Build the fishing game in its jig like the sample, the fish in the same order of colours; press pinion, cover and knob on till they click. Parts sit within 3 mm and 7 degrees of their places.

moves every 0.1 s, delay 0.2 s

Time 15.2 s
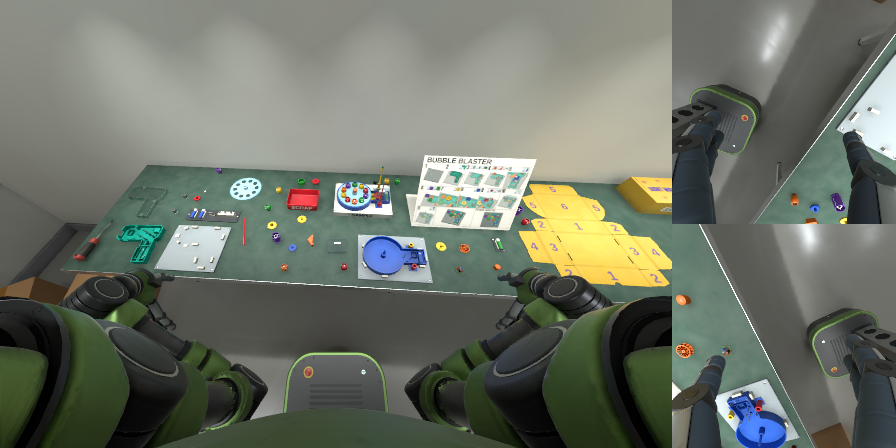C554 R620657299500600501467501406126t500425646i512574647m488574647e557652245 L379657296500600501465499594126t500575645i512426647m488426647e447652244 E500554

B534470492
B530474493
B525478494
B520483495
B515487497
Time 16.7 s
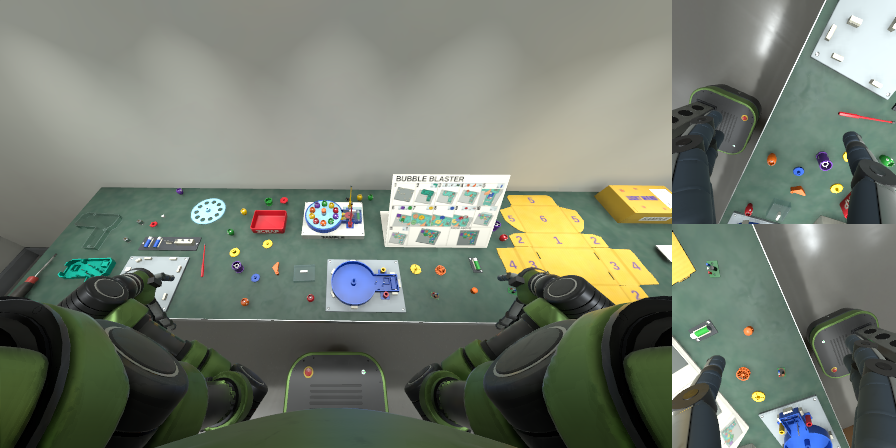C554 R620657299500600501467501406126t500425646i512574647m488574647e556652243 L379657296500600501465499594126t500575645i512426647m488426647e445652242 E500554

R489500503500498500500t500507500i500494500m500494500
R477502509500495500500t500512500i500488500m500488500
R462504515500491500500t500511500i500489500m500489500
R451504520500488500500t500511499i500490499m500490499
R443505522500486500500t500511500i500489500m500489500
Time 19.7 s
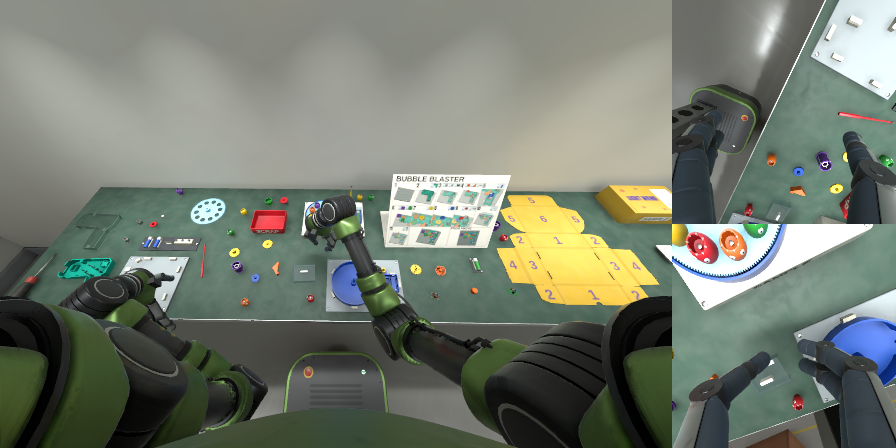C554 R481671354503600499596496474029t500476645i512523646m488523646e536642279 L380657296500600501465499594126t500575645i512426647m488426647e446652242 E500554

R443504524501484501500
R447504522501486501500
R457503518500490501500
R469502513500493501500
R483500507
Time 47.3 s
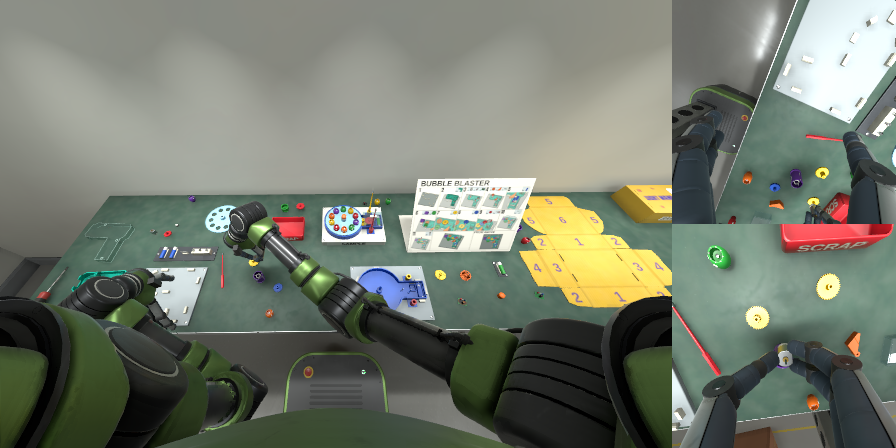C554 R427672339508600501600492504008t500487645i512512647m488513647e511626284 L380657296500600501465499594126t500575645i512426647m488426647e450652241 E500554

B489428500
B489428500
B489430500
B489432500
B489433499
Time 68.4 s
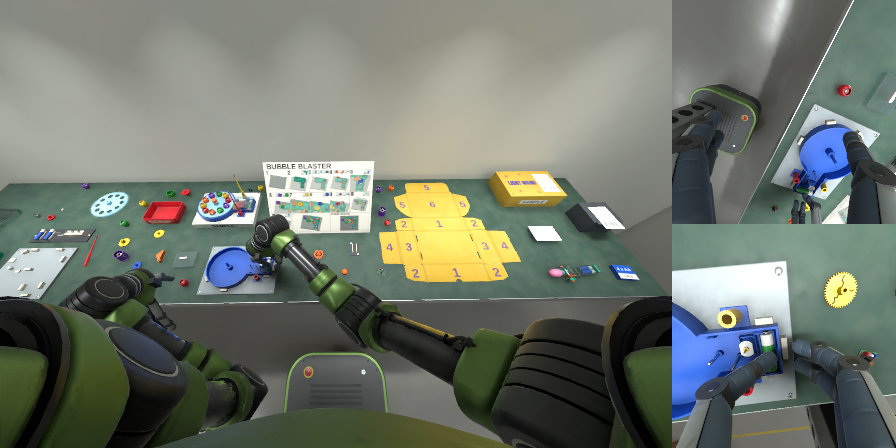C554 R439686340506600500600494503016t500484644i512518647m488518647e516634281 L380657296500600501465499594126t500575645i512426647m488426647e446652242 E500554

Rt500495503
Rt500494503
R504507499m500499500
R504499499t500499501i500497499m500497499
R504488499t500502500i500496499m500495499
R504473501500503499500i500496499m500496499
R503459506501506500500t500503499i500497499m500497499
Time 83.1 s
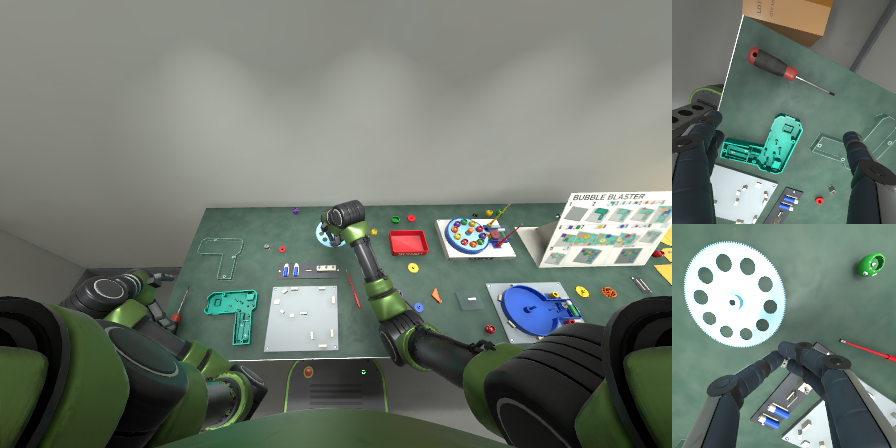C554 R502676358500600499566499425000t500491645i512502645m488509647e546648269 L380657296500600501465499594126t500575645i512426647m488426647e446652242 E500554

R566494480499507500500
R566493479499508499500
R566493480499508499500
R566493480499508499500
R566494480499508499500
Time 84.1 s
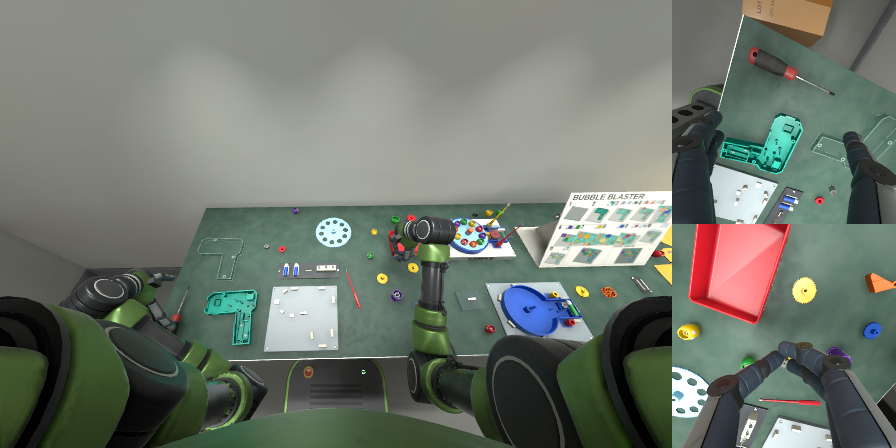C554 R560671342500600496546497411000t500491645i512502645m488509647e557652251 L380657296500600501465499594126t500575645i512426647m488426647e445652242 E500554

R567498480499507500500
R566498480498507500500
R566499480498508499500
R566500479499508499500
R566500479499508499500
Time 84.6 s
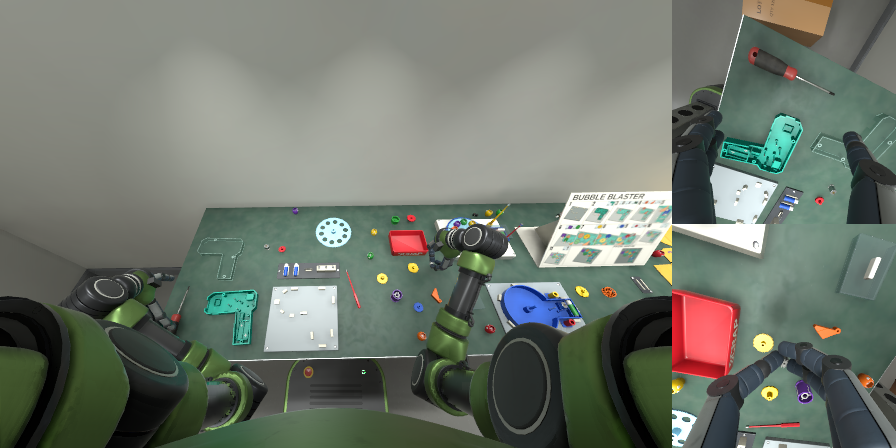C554 R590670334499600495536495407000t500491645i512502645m488509647e561651252 L380657296500600501465499594126t500575645i512426647m488426647e445652242 E500554

R566500479499508499500
R566500479499507500500
R566500480499507500500
R566500480499507499500t500502499
R566500480499507499500t500503499
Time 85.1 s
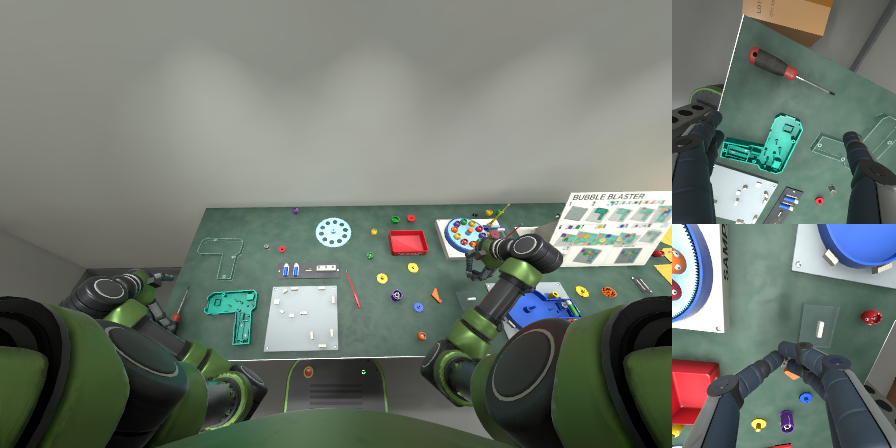C554 R619670325498600494524494403000t500491645i512502645m488509647e570650257 L380657296500600501465499594126t500575645i512426647m488426647e445652242 E500554

R566500479499507499500
R566500479499507500500
R566500479499507499500
R566500479499506499500
R565500479500506499500
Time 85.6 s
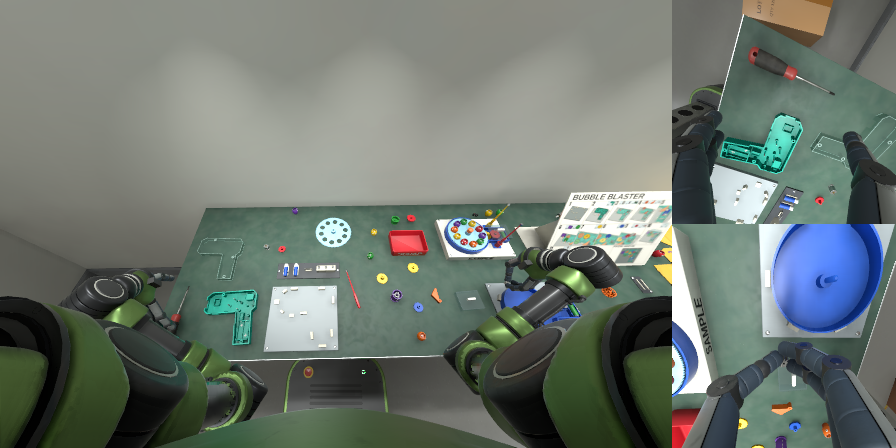C554 R648671317497600492514493401000t500490645i512502645m488509647e586645262 L379657296500600501465499594126t500575645i512426647m488426647e445652242 E500554

R565500479500505500500
R565500480500505500500
R563500480499505499500
R559499481499505499500
R548499484
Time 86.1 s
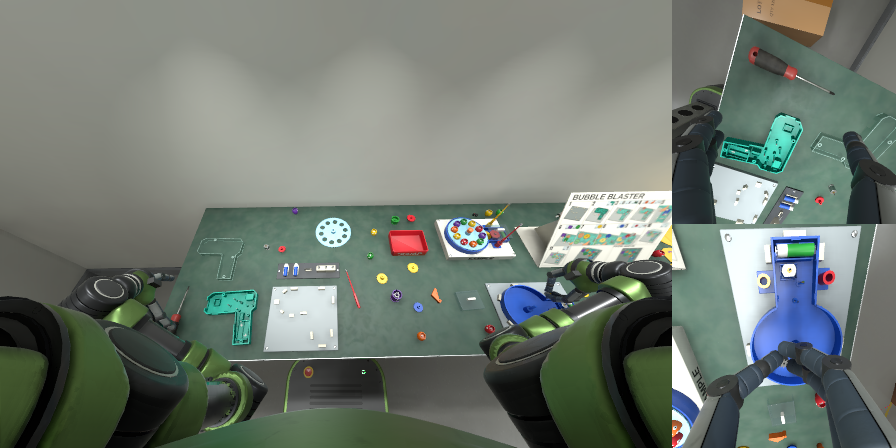C554 R677671309496600492505492400000t500490645i512502645m488509647e605635263 L379657296500600501465499594126t500575645i512426647m488426647e445652242 E500554

R536498488500502499500
R520499493
Rt500503499
Ri500501500m500495498
hold
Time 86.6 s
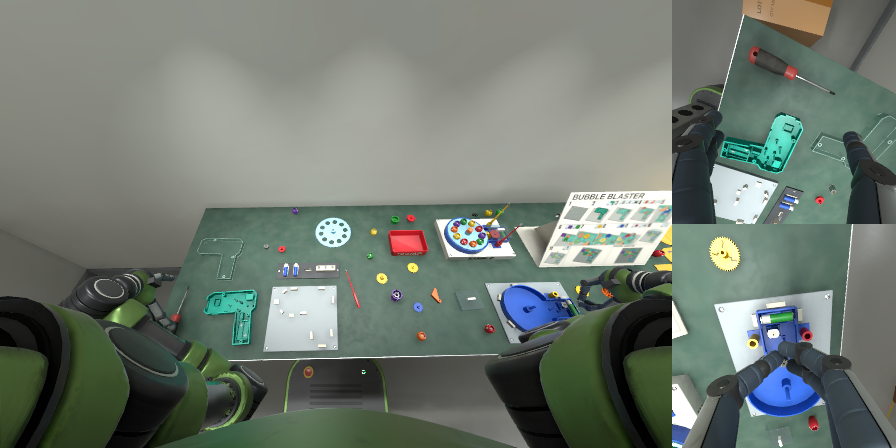C554 R694671303496600491501491400000t500490645i512502645m488509647e616627263 L379657296500600501465499594126t500575645i512426647m488426647e445652242 E500554

hold
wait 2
R498498499
hold
hold
R498499500
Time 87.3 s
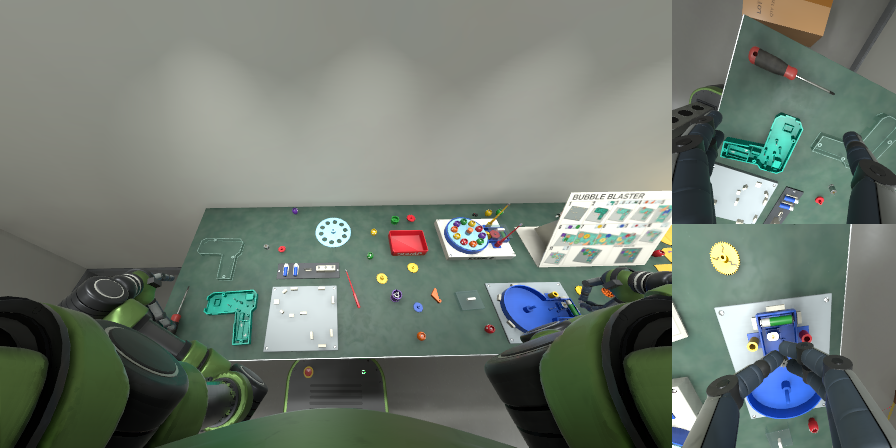C554 R695671303497600491501491400000t500490645i512503645m488509647e616627263 L379657296500600501465499594126t500575645i512426647m488426647e445652242 E500554

hold
hold
R502507503
R505515506501499500500
R506521507
R504521505
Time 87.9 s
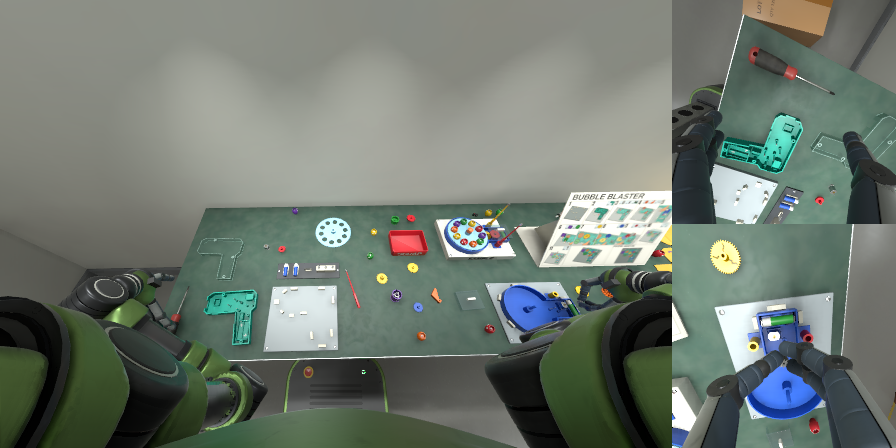C554 R695674305496600491501491400000t500490645i512503645m488509647e616626264 L379657296500600501465499594126t500575645i512426647m488426647e445652242 E500554

R501520502500499499500
R500517500
R499512500
hold
hold
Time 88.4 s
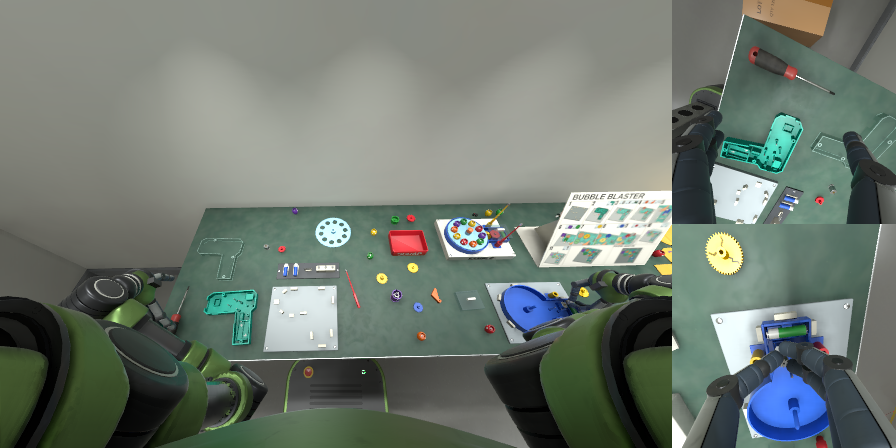C554 R696682306497600491503492400000t500490645i512503645m488509647e617625265 L379657296500600501465499594126t500575645i512426647m488426647e445652242 E500554

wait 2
R499500498
R499502498
R499504498
R499504499
R499503499
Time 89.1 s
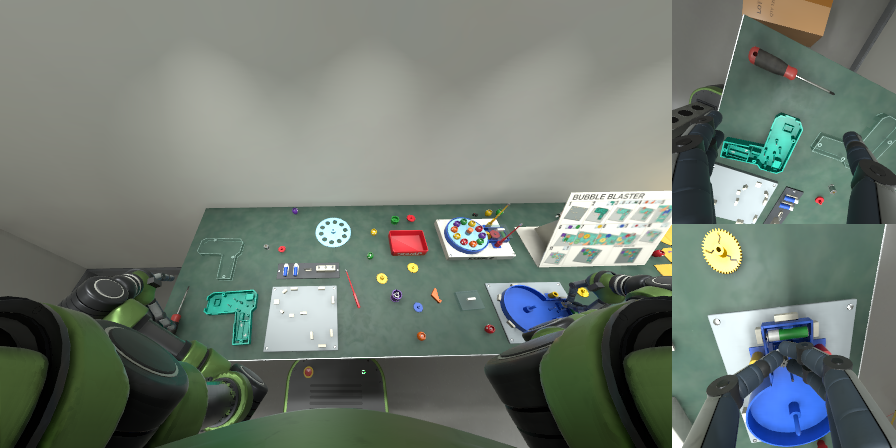C554 R696684306497600492503492400000t500490645i512503645m488509647e617626265 L379657296500600501465499594126t500575645i512426647m488426647e445652242 E500554

hold
hold
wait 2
R499500499
hold
hold
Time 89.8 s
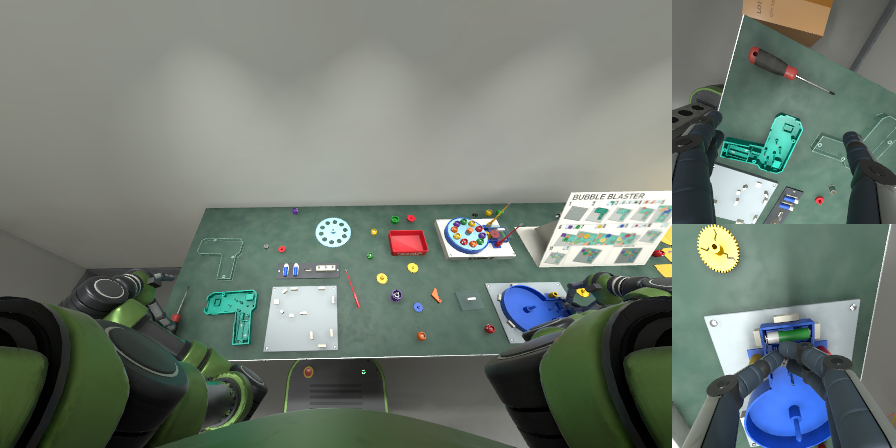C554 R696685306497600492503492400000t500490645i512503645m488509647e617626265 L379657296500600501465499594126t500575645i512426647m488426647e445652242 E500554

hold
Rt500502499m500496498
Rt500501500m500499500
Rt500499500i500501500m500501500
Rt500498500i500503500m500502500
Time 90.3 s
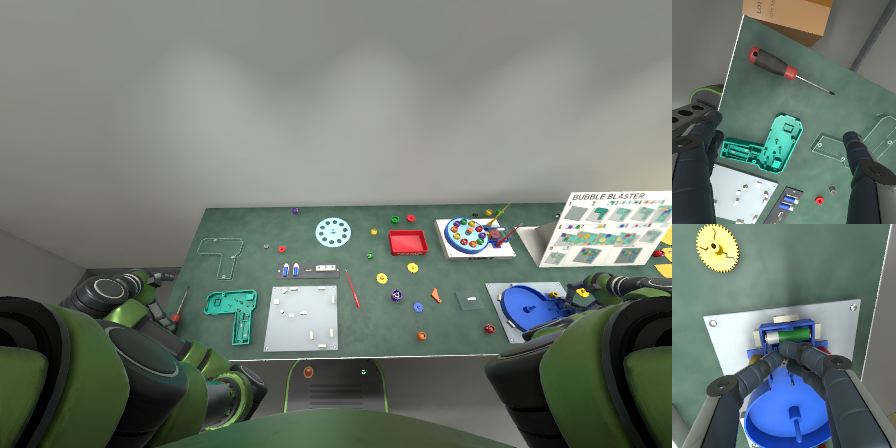C554 R696685306497600492503492400000t500490646i512503645m488509647e617626265 L379657296500600501465499594126t500575645i512426647m488426647e445652242 E500554

R500499499t500496500i500504500m500503500
Rt500496500i500505500m500504500
Rt500495500i500509501m500504500
Rt500497500
Ri500506501
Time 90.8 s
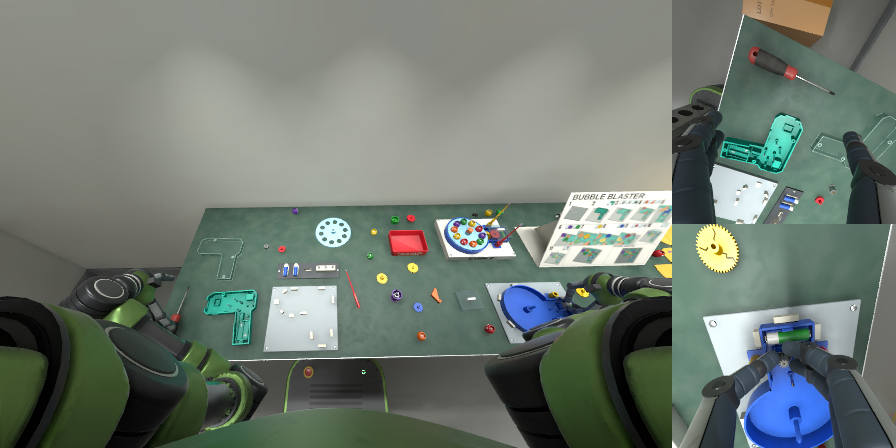C554 R696685306497600492503492400009t500485646i512509645m488514647e617625265 L379657296500600501465499594126t500575645i512426647m488426647e445652242 E500554

hold
hold
hold
R498491499501499499500m500500499
R497484497
R494485492501500498500
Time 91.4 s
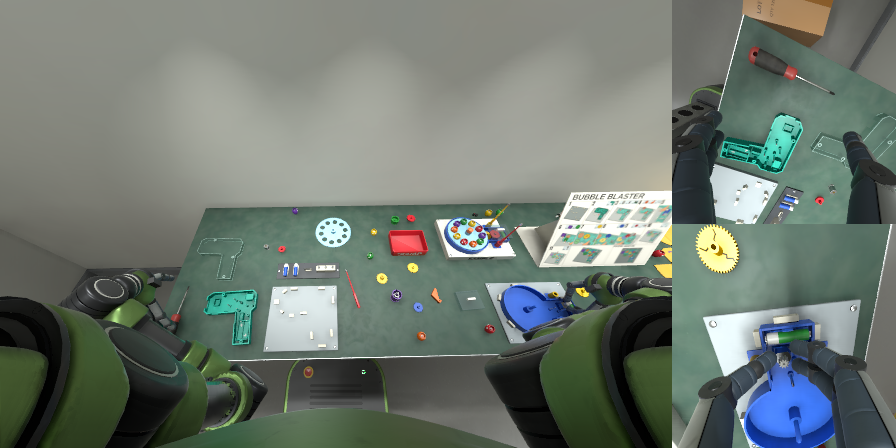C554 R696685306497600492503492400014t500484646i512515646m488515647e617626264 L379657296500600501465499594126t500575645i512426647m488426647e445652242 E500554

R492493488501500497500
R493501489
R496507494
R499509498
R499511499
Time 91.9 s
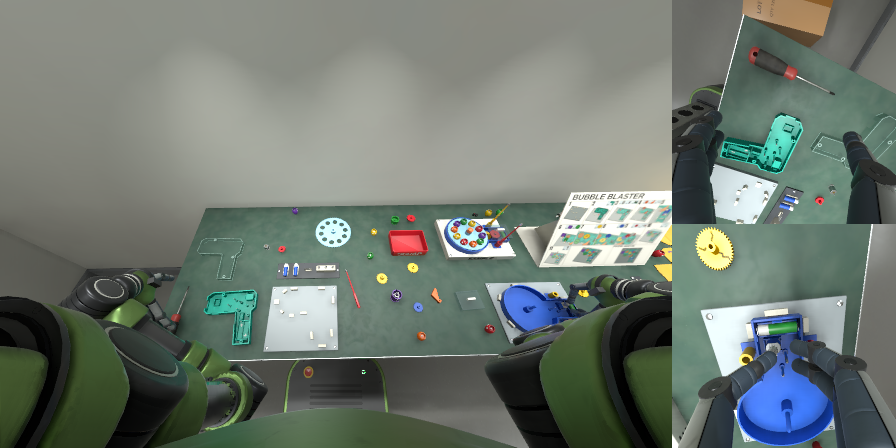C554 R694682303501600493503493400014t500484646i512515646m488515646e613630262 L379657296500600501465499594126t500575645i512426647m488426647e445652242 E500554

R499514498
R499517497t500498501
R499517497
Rt500495502
Rt500494503
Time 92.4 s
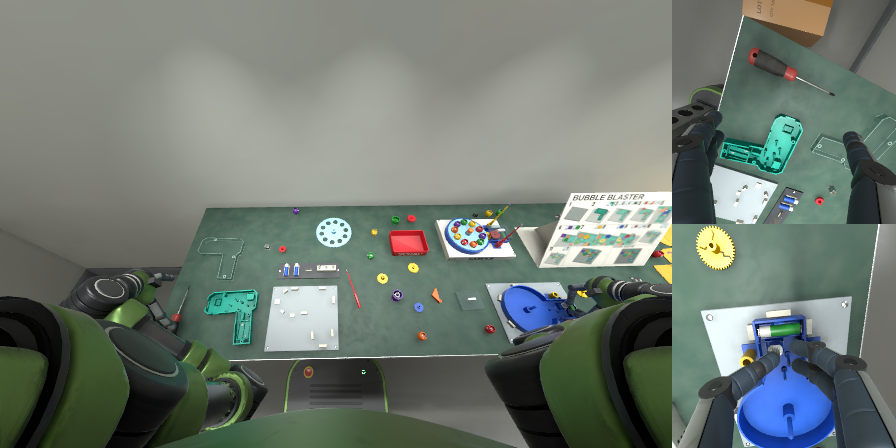C554 R696684304502600495503495400011t500487643i512515646m488515646e614630262 L380658296500600501465499594126t500575645i512426647m488426647e446652242 E500554

Rt500493504
hold
R499513496t500487505i500505500m500505500
R499505496t500485505
R499495496t500484505
R498482498t500485504
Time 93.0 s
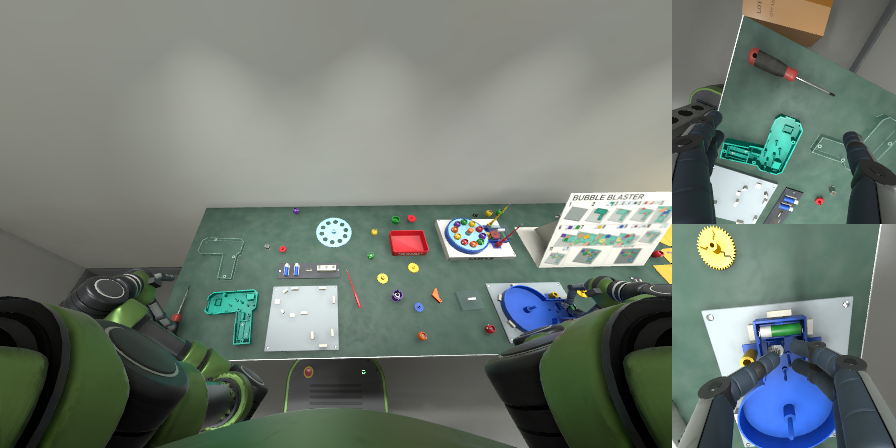C554 R696684304502600495503495400014t500486643i512517646m488517646e614630262 L380658296500600501465499594126t500575645i512426647m488426647e446652242 E500554

R494471500t500488502
R479463504499498500500t500503499
R461467506500496500500t500508498
R446479509500495500500
R438492511500495501500
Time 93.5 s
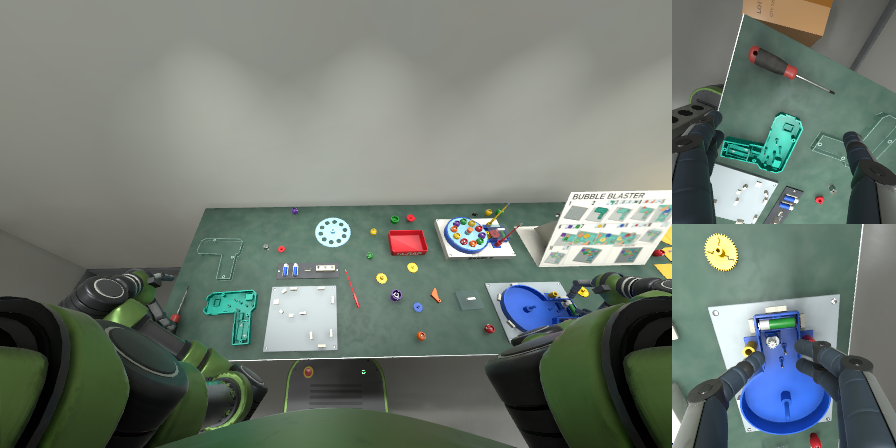C554 R690674303501600493504493400030t500473647i512520646m488520646e609633262 L379657296500600501465499594126t500575645i512426647m488426647e444652242 E500554

R435499512500495501500
R434501513500494501500
R434501513500494500500
R434502512500493501500
R434502512500493501500
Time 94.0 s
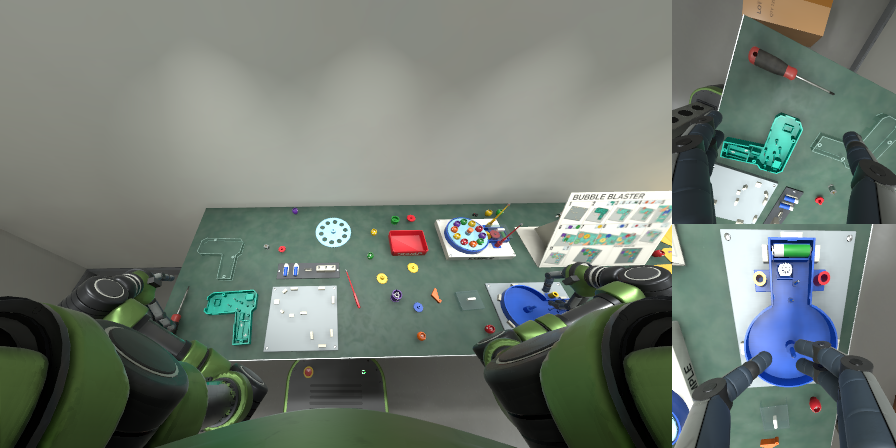C554 R664671309501600493513493401025t500478646i512520646m488520646e590644260 L379657296500600501465499594126t500575645i512426647m488426647e445652242 E500554

R434502512501493501500
R435501512501493501500
R435501512501493501500
R435501513500492501500
R434502513500492501500
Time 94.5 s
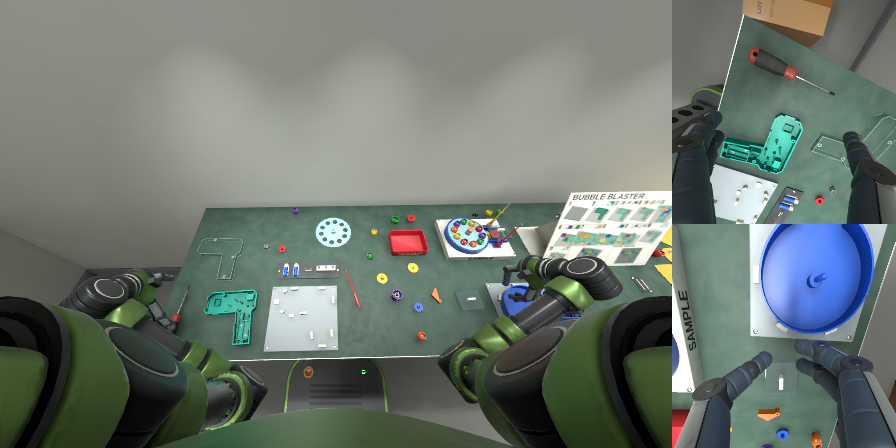C554 R635672314502600494523494403024t500478646i512520646m488520646e571650255 L379657296500600501465499594126t500575645i512426647m488426647e445652242 E500554

R435502512500492500500
R435502512501493500500
R435502512501493501500
R435501512501493501500
R436501513500493501500
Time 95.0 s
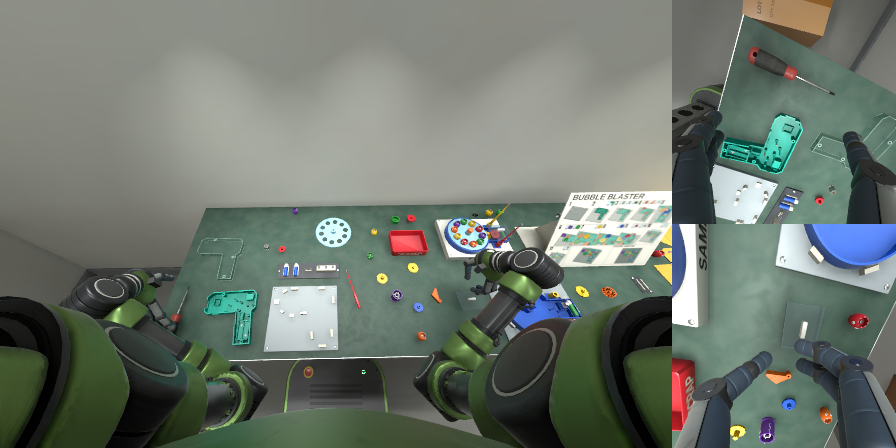C554 R606673320503600494534494406024t500478646i512520646m488520646e558652246 L380657296500600501465499594126t500575645i512426647m488426647e445652242 E500554

R435502513500493501500
R435502512501493501500
R435502512501493501500
R435501512501494501500
R436501512500494501500
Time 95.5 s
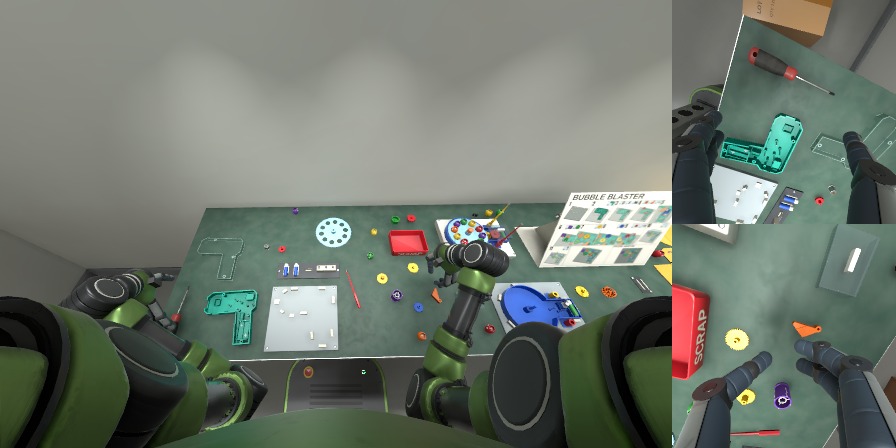C554 R578674325503600495544494410024t500478646i512520646m488520646e554652239 L380657296500600501465499594126t500575645i512426647m488426647e445652242 E500554

R438502512501495501500
R442502512501496501500
R452501509501497501500
R465500507500498501500
R480500503
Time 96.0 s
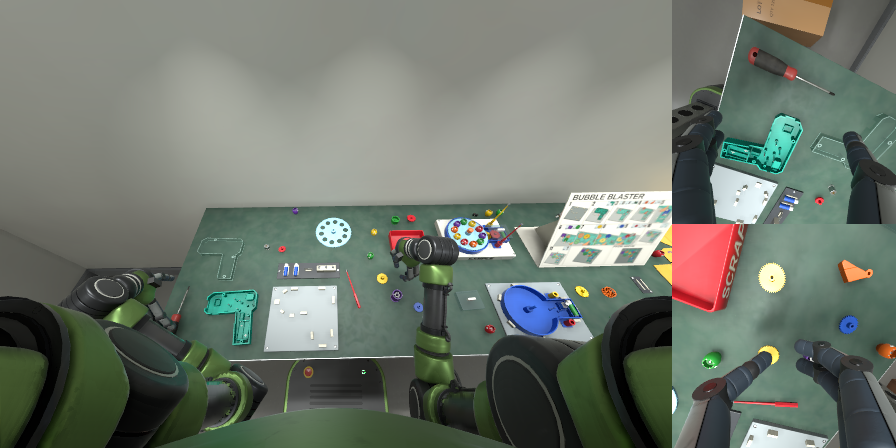C554 R551675331504600495551494414024t500478646i512520646m488520646e556652239 L380657296500600501465499594126t500575645i512426647m488426647e445652242 E500554

hold
hold
hold
hold
hold
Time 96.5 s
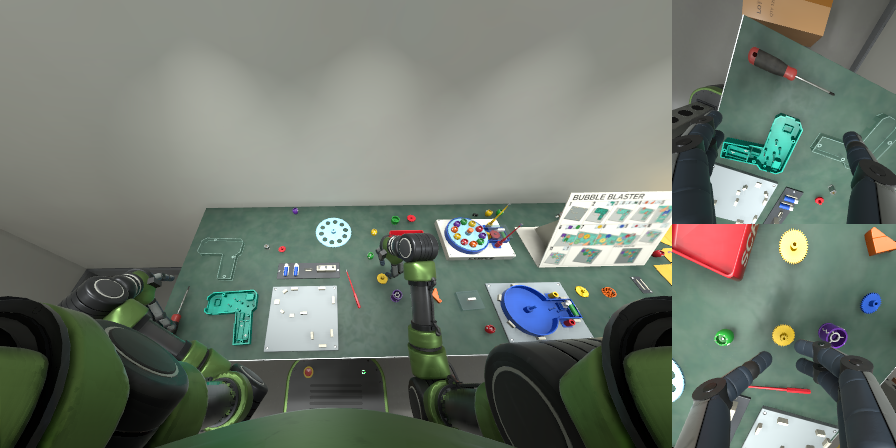C554 R543675332503600495552494415024t500478646i512520646m488520646e556652240 L380657296500600501465499594126t500575645i512426647m488426647e445652242 E500554

hold
R502500499
hold
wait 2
R501513499
R502526499501499500500
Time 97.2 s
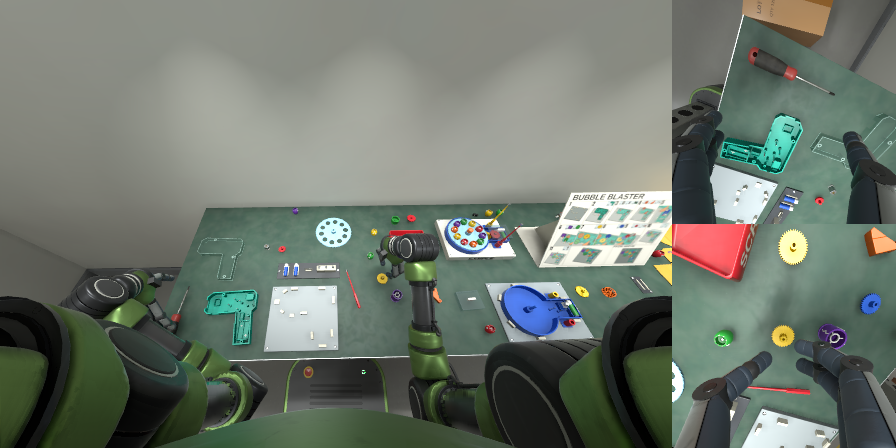C554 R544675332503600495552494415024t500478646i512520646m488520646e556652240 L380657296500600501465499594126t500575645i512426647m488426647e445652242 E500554

R503535498
R503534498
R502531499
R501526500
R500517499
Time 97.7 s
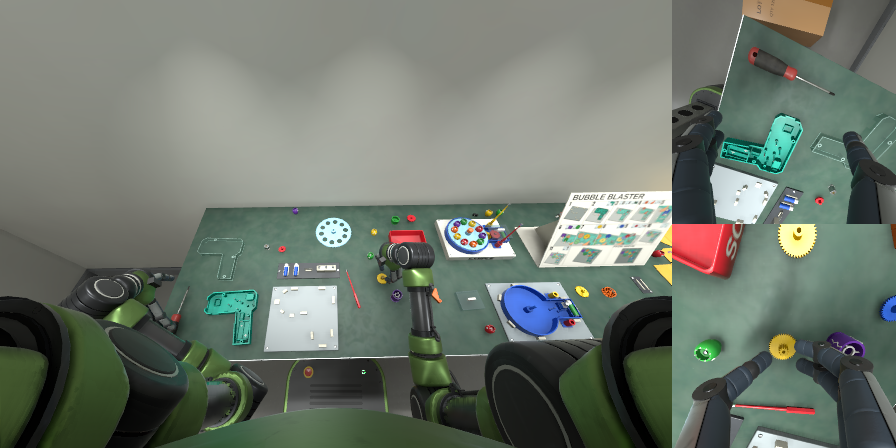C554 R545688332503600496553495415024t500478646i512520646m488520646e556651236 L380657296500600501465499594126t500575645i512426647m488426647e445652242 E500554

hold
hold
hold
hold
Rt500506499i500496500m500496500
hold
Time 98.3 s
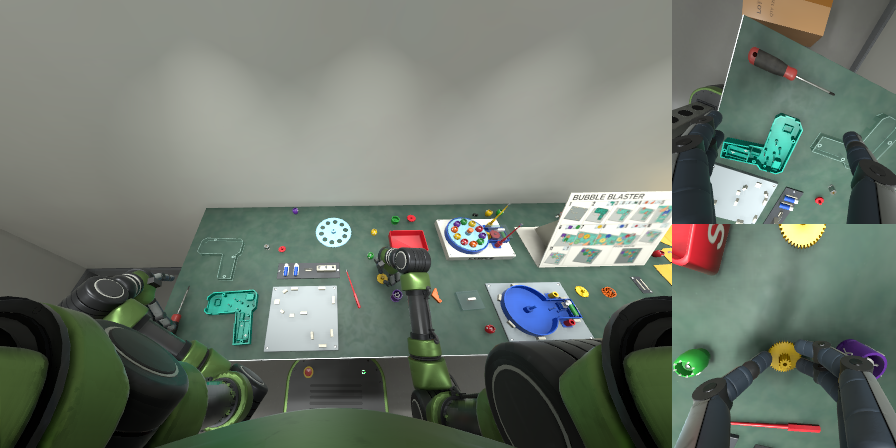C554 R545692332503600496553495415024t500478646i512520646m488520646e556651234 L380657296500600501465499594126t500575645i512426647m488426647e445652242 E500554

Rt500506500i500496500m500496500
Rt500504500i500496500m500496500
Rt500504500i500496500m500496500
Rt500505500i500496500m500496500
Rt500505500i500495500m500496500
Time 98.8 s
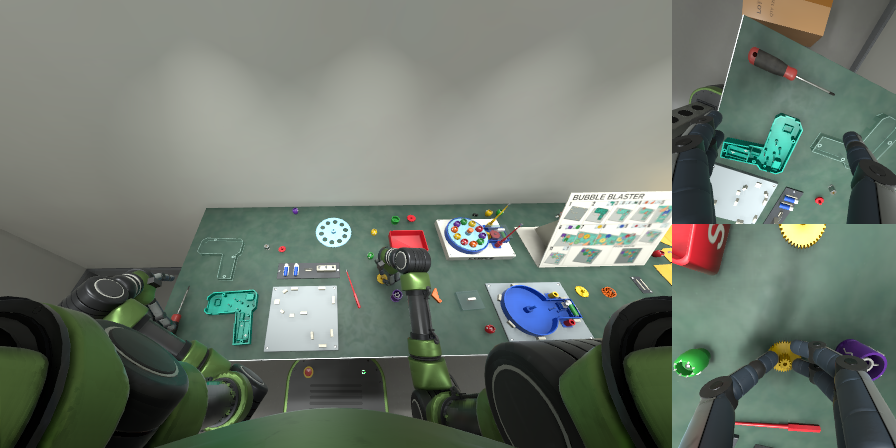C554 R545692332503600496553495415011t500486645i512514646m488514646e556651234 L380657296500600501465499594126t500575645i512426647m488426647e445652242 E500554

Rt500505500i500495500m500496500
Rt500499500i500495500m500501500
Rt500499500i500495500
Rt500501500i500498500m500499500
Rt500505498i500499499m500496499
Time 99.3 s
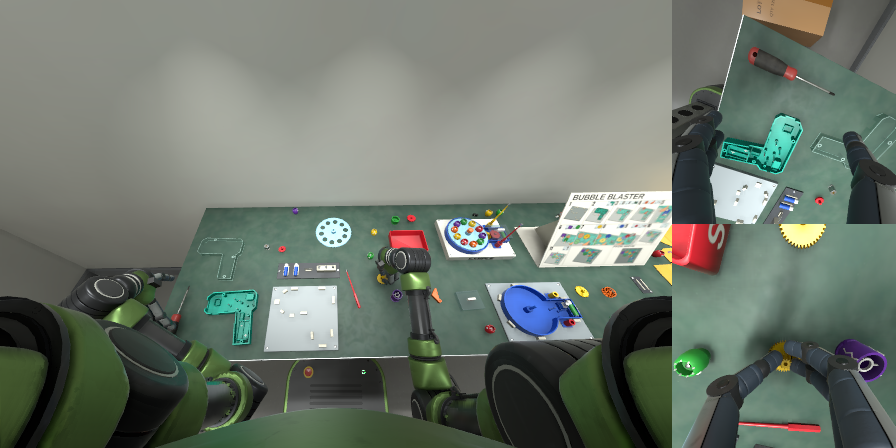C554 R545692332503600496553495415004t500489646i512507647m488513647e556651234 L380657296500600501465499594126t500575645i512426647m488426647e445652242 E500554

Rt500507497i500498498m500494498
hold
Rm500494498
Rt500504499
hold
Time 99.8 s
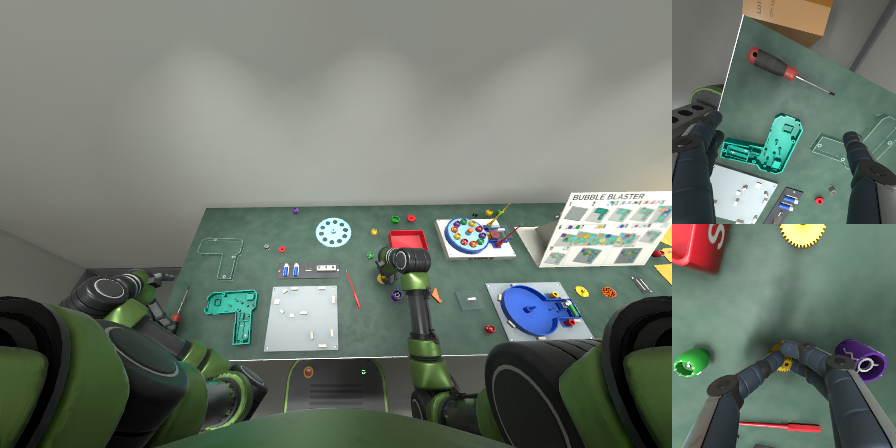C554 R545692332503600496553495415000t500492644i512505645m488512647e556651234 L380657296500600501465499594126t500575645i512426647m488426647e445652242 E500554

hold
R501488499
R503476499
R514464497500502500500
R527460494500504500500
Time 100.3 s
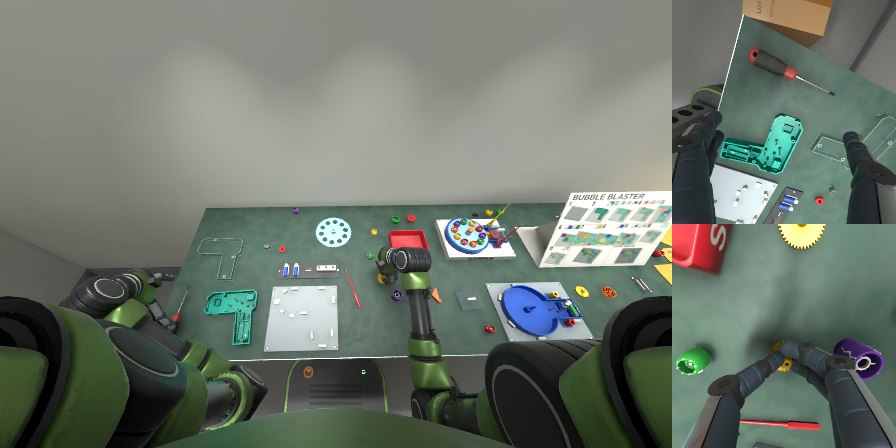C554 R545689332503600496553495415000t500492645i512505645m488513647e556651235 L380657296500600501465499594126t500575645i512426647m488426647e445652242 E500554

R542465491499506500500
R553474488499507500500
R560482487499508500500
R562485486499508500500
R562485486499508499500
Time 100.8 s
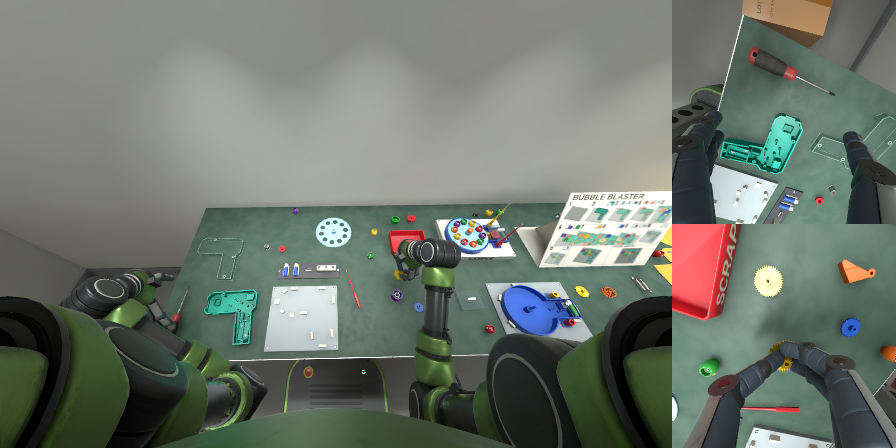C554 R563675328502600495545495411000t500492645i512505645m488513647e554652237 L380657296500600501465499594126t500575645i512426647m488426647e445652242 E500554

R562485486499508499500
R563485486499509499500
R563486487499510499500
R563488486499510500500
R563490486499510500500
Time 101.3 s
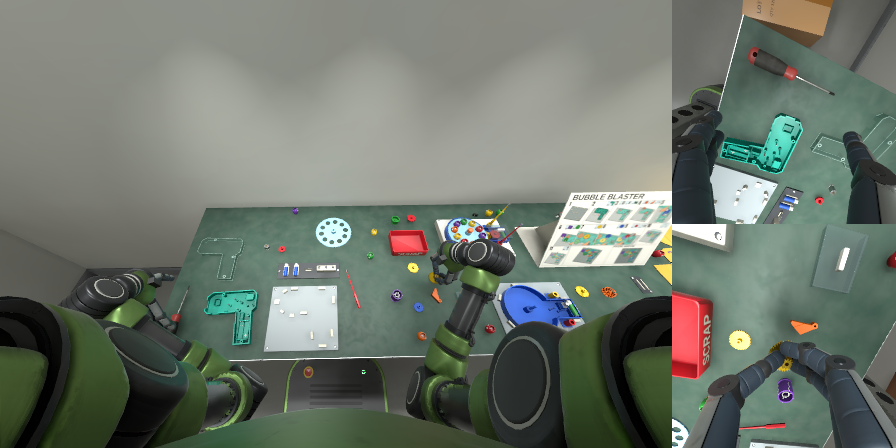C554 R590669323501600494533494406000t500492645i512505645m488513647e556652244 L380657296500600501465499594126t500575645i512426647m488426647e445652242 E500554

R563492486499510499500
R563494486499510499500
R563497486499510499500
R563500486499510500500
R564503486499510500500
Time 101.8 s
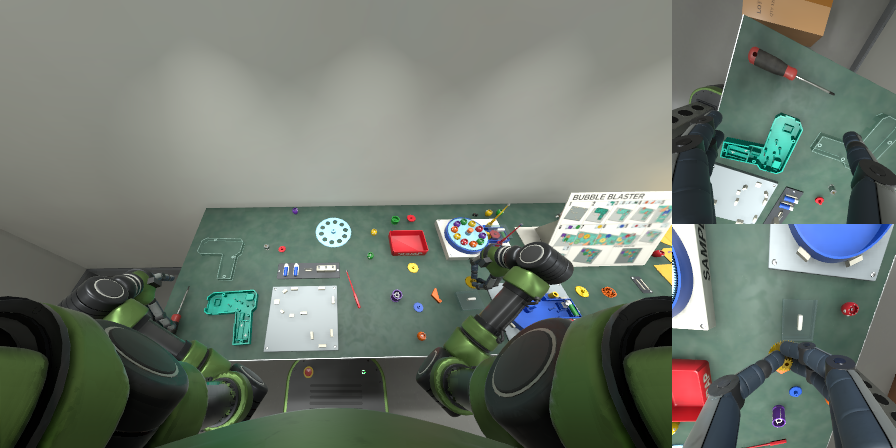C554 R618666318500600493519493402000t500492645i512505645m488513647e566651253 L380657296500600501465499594126t500575645i512426647m488426647e445652242 E500554

R564505486499510499500t500503499m500493497
R563507486499510499500
R562509486500510499500
R562510486500509499500
R562510486500509499500
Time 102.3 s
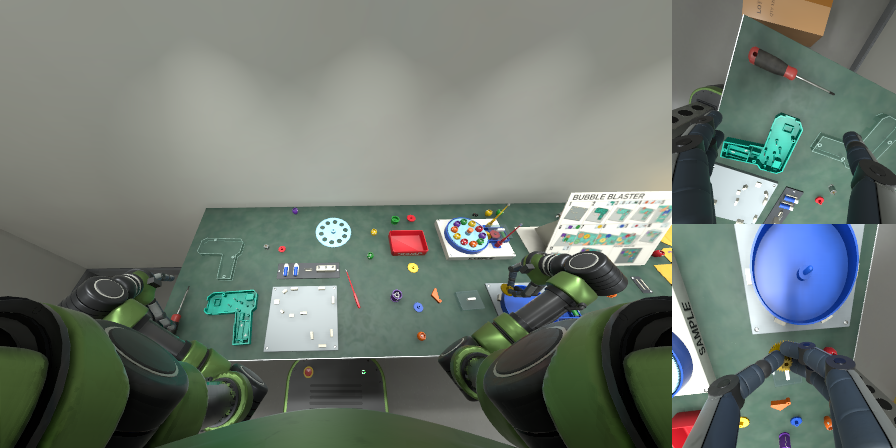C554 R645669312498600492503492400000t500492645i512505645m488512646e580647258 L379657296500600501465499594126t500575645i512426647m488426647e445652242 E500554

R562510486499508499500
R561511486499508500500
R559510487500507499500
R555509488500506499500
R545507490500504499500
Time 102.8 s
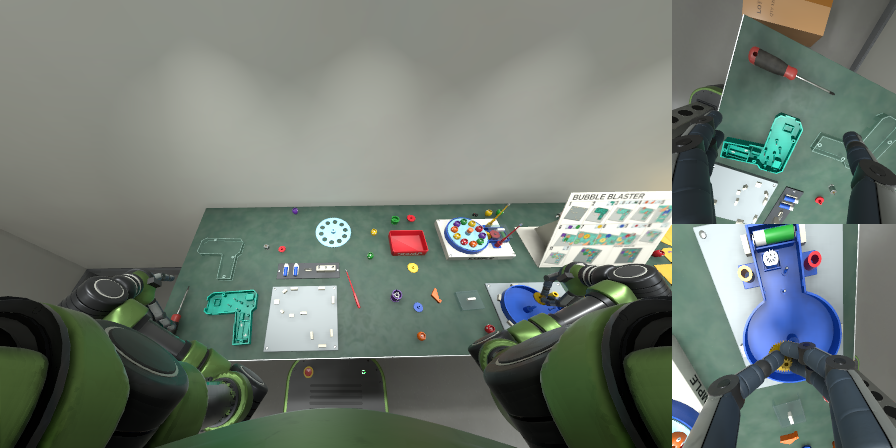C554 R673674307497600491491491401000t500492645i512505645m488512646e597640261 L379657296500600501465499594126t500575645i512426647m488426647e445652242 E500554

R533505492500503499500
R518502495
hold
hold
hold
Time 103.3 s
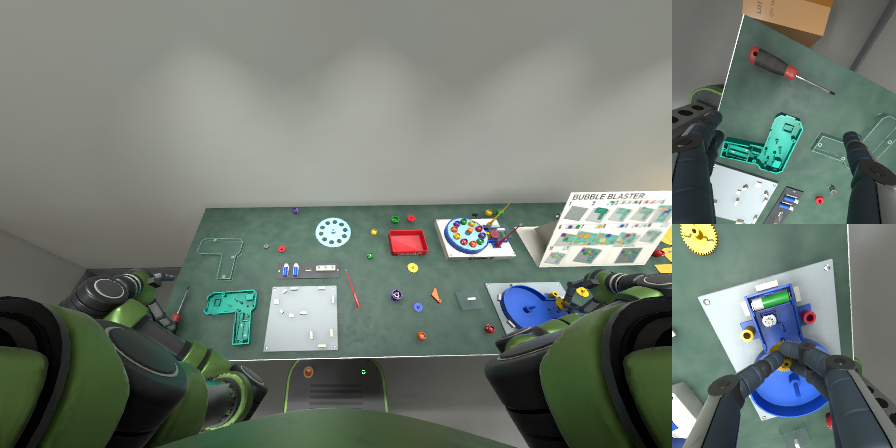C554 R686676304497600491486491401000t500492645i512505645m488512646e606635262 L379657296500600501465499594126t500575645i512426647m488426647e445652242 E500554

R499499500500500500500
hold
R499502499
R498508498
R497513497
R497514498500501500500
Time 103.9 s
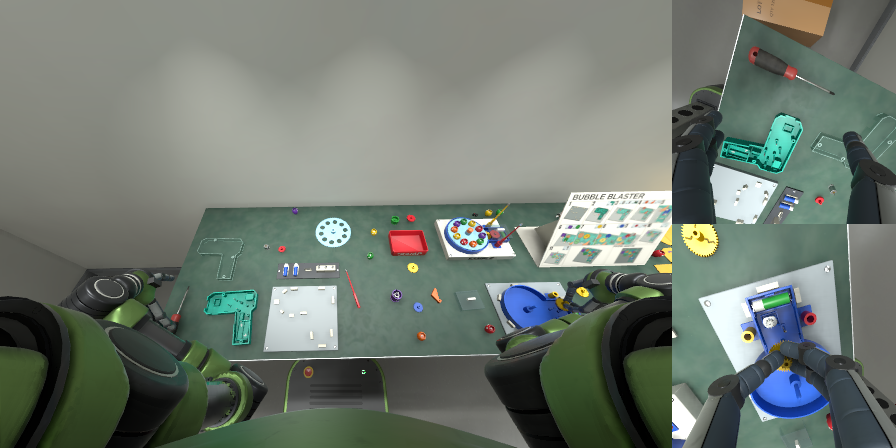C554 R687677304497600491486491401000t500492645i512505645m488512646e606635262 L379657296500600501465499594126t500575645i512426647m488426647e445652242 E500554

R498511499
R499506499
hold
hold
hold
